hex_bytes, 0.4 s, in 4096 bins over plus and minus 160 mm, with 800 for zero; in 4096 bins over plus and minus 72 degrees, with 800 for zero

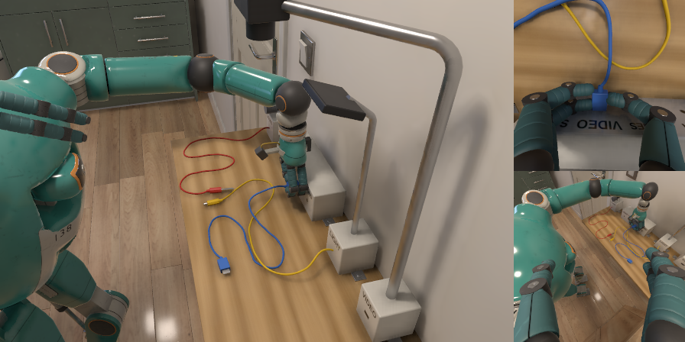R -298 285 494, 26 64 72, 94 -1 -33, 126, tips 0 -75 146, 12 74 147, -12 74 147. L 74 652 793, 2 100 0, -24 1 97, 14, tips 0 17 129, 12 -15 130, -12 -15 130. Base. Camera 680, -1 60 80, 100 1 0

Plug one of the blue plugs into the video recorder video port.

800800800800800800000800800800800800800800800800800800800800800800D5F80090888180072385D80071D85F7FC7FF800
